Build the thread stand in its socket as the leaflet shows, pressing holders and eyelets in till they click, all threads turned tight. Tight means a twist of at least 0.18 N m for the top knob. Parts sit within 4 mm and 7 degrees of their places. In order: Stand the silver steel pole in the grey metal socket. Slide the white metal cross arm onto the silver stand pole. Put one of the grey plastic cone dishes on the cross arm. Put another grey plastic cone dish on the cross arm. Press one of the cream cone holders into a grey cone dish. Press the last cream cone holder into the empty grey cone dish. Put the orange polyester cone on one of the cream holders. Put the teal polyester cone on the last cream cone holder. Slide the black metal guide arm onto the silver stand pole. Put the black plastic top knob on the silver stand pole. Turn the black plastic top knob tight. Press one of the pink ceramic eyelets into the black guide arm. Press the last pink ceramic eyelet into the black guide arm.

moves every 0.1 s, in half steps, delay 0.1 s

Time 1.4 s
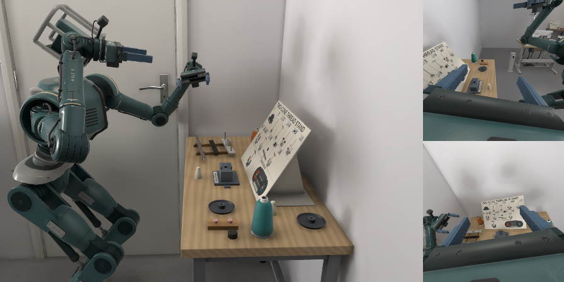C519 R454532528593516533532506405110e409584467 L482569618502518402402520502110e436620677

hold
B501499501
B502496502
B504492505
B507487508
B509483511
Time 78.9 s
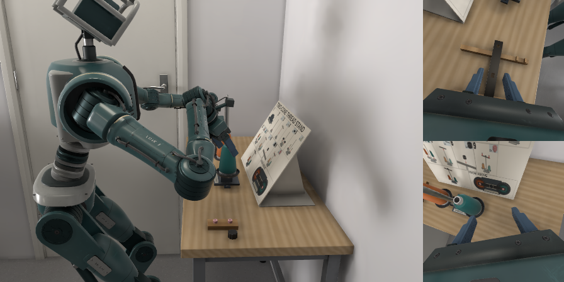C519 R515605517546584529552501415078e493589432 L505643638509581442401501485043e432590639

L502520493
L500510497
hold
hold
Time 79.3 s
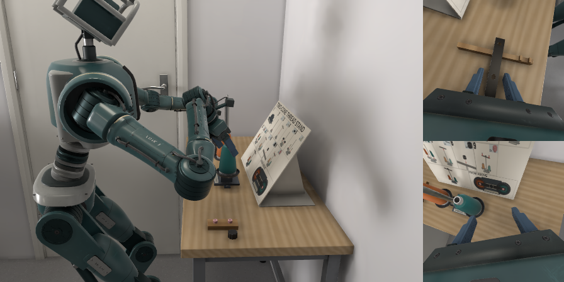C519 R515605517546584529552501415078e493589432 L506646637510581442401501485043e433592638

hold
L500500500500500500460
L500500500500500500460
L500500500500500500462
hold
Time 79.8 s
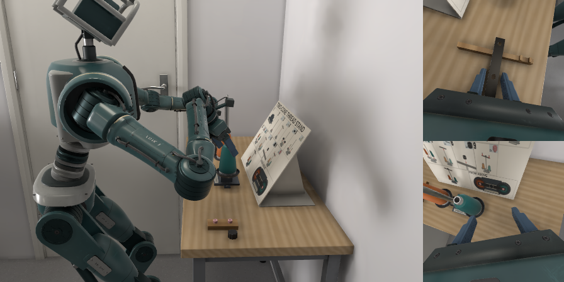C519 R515605517546584529552501415078e493589432 L506646637510581442401501485029e433592638

hold
hold
L500492500
L500480500
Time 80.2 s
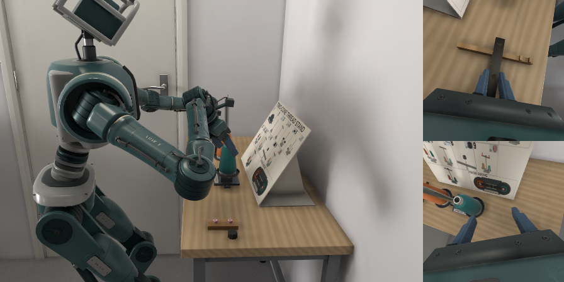C519 R515605517546584529552501415078e493589432 L506646637510581442401501485021e433592638

L498460494
L495436481
L489418465
L484410450498502501500
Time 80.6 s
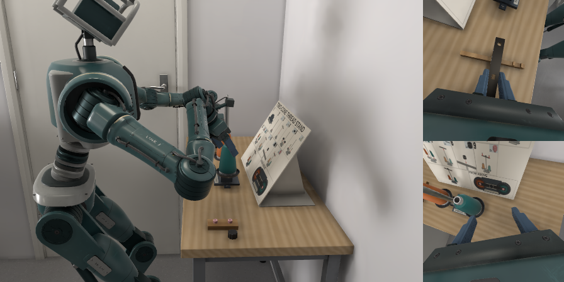C519 R515605517546584529552501415078e493589432 L505636635510581442401501485021e430590640

L482406442
L483406439497502500500e481488511
L485406439
L490408438498502501500
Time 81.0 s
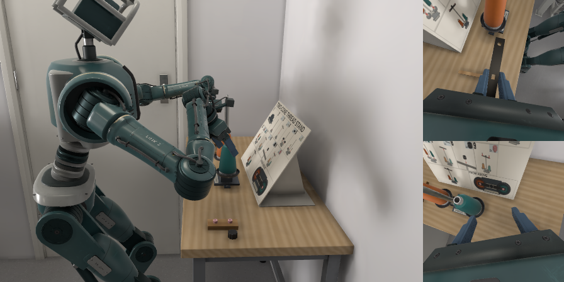C519 R515605517546584529552501415078e493589432 L501617623509581442401501486021e424587644

L494408437498502501500
L497408434
L500410432499502498500
L505412431499504498500e540470495
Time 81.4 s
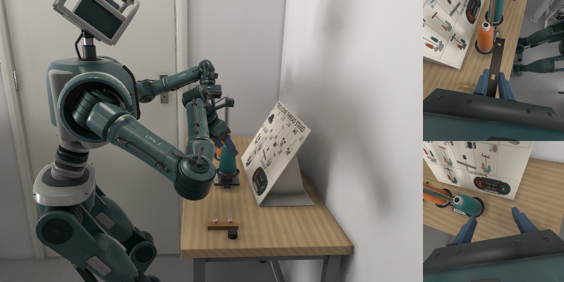C519 R515605517546584529552501415078e493589432 L500597609508581441401500487021e426583644

L508414428e546462493
L512416427e554460486
L515422422500502500500e554454483
L520426418e559454477
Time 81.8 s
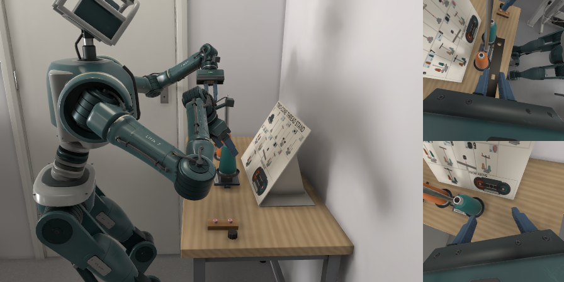C519 R515605517546584529552501415078e493589432 L502579594507581441401500489021e435576643

L523430415500502500500
L526434413
L527444417500502500500
L525456421
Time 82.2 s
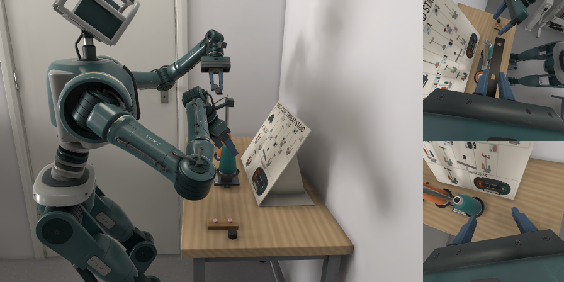C519 R515605517546584529552501415078e493589432 L507565576506581442400500490021e449567636

L518480443
L508506472
L503518495
hold
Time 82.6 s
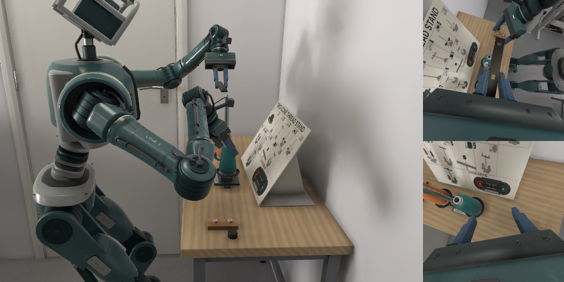C519 R515605517546584529552501415078e493589432 L510563566505581442400500491021e457564629

hold
L498500501
hold
L503502497
L507502489
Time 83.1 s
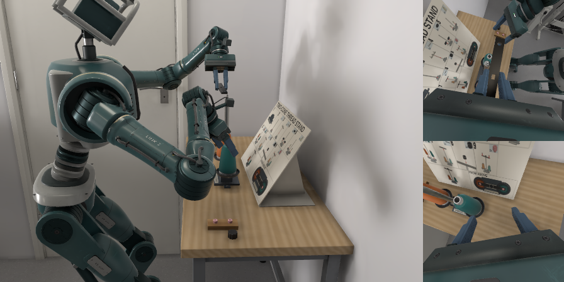C519 R515605517546584529552501415078e493589432 L511564566506581442400500491021e456565630

L513502478502500499500
L520502468
L520502465
L517502473
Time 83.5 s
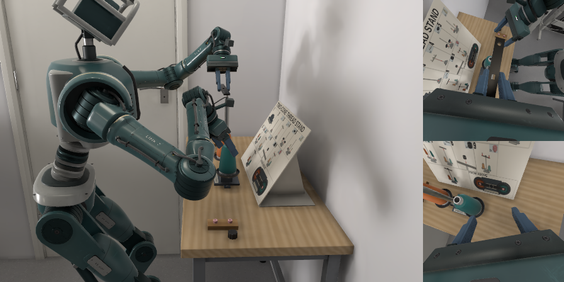C519 R515605517546584529552501415078e493589432 L513564562506581442400501491021e459564627

L510504484
L505512493
L502518499
L500522503
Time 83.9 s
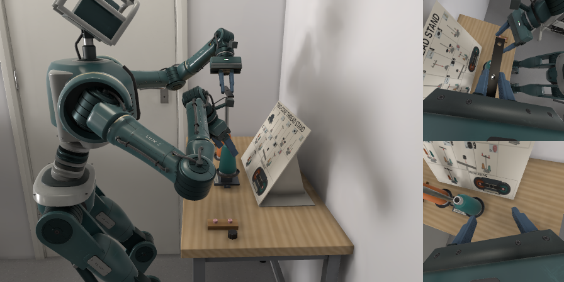C519 R515605517546584529552501415078e493589432 L516565558506581442400501491021e461564624

L498522501
L500520500
L500514500
L500508500
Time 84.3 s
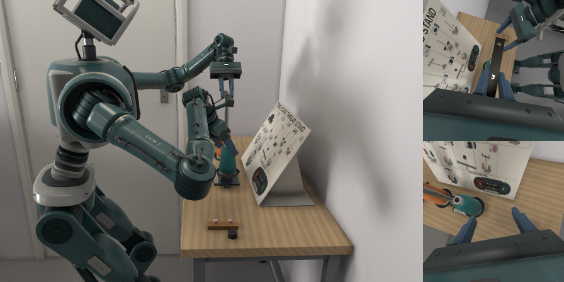C519 R515605517546584529552501415078e493589432 L516570559506581442400501491021e460567625

L500504500502500499500
hold
hold
R500506494503506503496 L500502500500500500523
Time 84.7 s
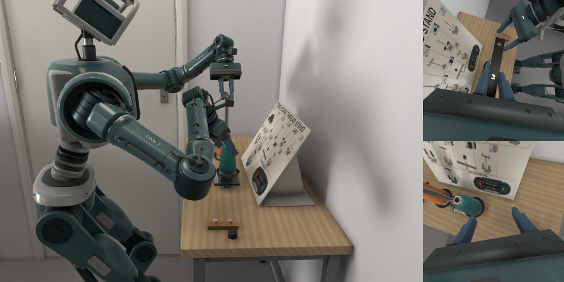C519 R515605517546584529552501415078e493589432 L516570558507581442400502491021e460567625

R501510486505516509500 L501500502
R501518473510528515496 L500490503
R502526462512538521500 L501478510501498502500
R501534455515546524496 L513468525501492502500
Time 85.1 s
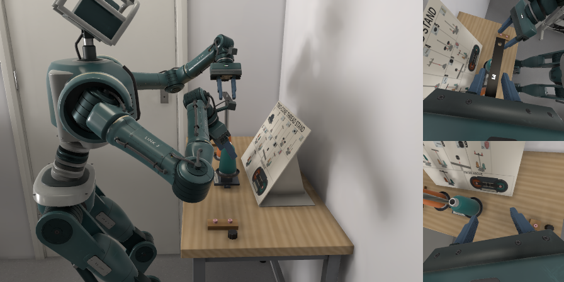C519 R515607514544585527543507410071e491590430 L516570559507581442400502491041e460567625

R501534452513550525500 L529464544504484502500
R501534452513552525496 L547476565507472502500
R501534452513554525500 L561496579510462502500
R503536453512554524496 L566516588508454501500
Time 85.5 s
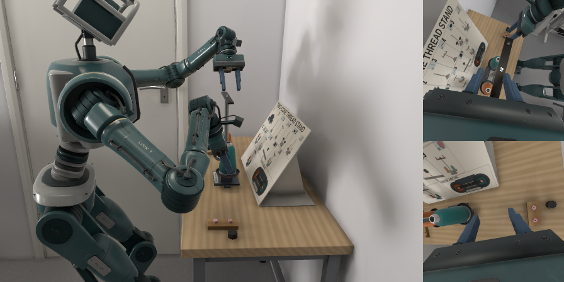C519 R516614504537591521506521402063e486593424 L521564567512583446402501479044e460562626

R504536452511554522500 L559532586506448500500
R501534452511554522496 L537550581504444499500
R501534452508554522500 L511564572503444497500
R500534453507554520496 L475570555500448497500
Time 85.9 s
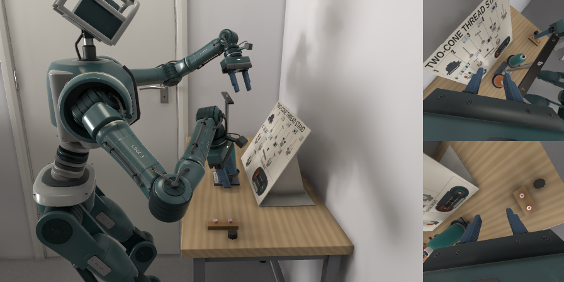C519 R516622494528595516464526410055e480595418 L533570585529585457416501446044e456562631

R501534452505556519500e474512485 L450574540500452497500
R501532452504556520496 L445580531497454497500
R501534452503556519500 L455586530496458495500
R501534452501556517500 L478594529496462495500
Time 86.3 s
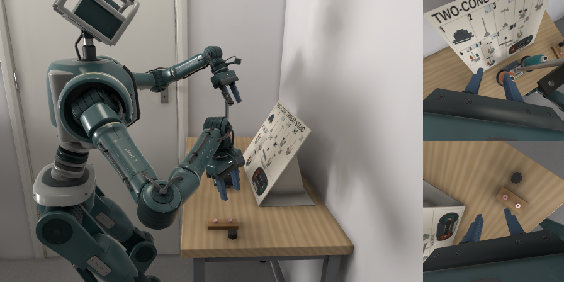C519 R517629484519598510428521434047e474597414 L525585595545584470441503419044e439571642

R501534452501556517500 L498598525495466497500
R501534452499556517500 L512592521495470497500
R501532452497556515500 L518580519496476495500
R501530455496554514500 L514556514496484495500
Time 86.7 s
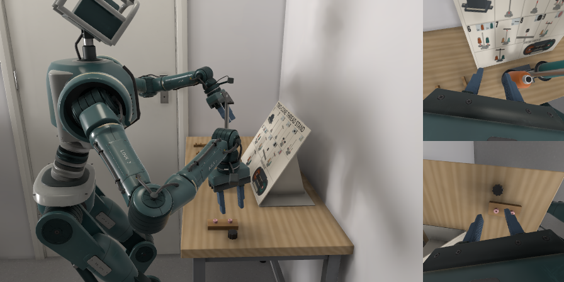C519 R517636474509599505406510469047e470598411 L523605600553582480464501407044e429578645

R499528459496550514500 L509534508497490497500
R500522469498538510500 L504516505
R502514480497524505500
R501506492498512501500
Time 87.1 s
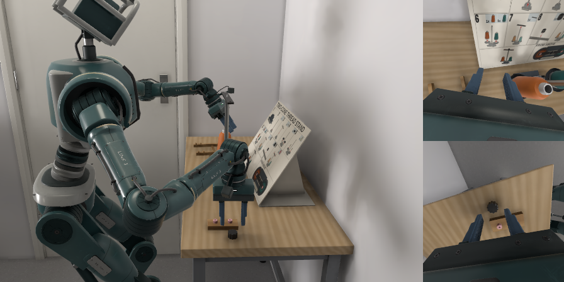C519 R517642466501600501400501504047e468599410 L525614602557580483472500404044e427582644

R500502497
R499500498500500500500
R500500500
hold
